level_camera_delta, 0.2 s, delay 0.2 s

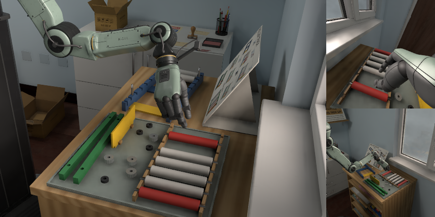R 87 549 912, 40 91 -10, -30 3 -95, 15, tips 20 32 148, 20 81 150, 8 52 89, -13 48 79. Base. Camera 668, 2 49 87, 100 -4 0

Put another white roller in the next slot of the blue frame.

R502544436496498500501t500499500i500500500m500500500r500500500
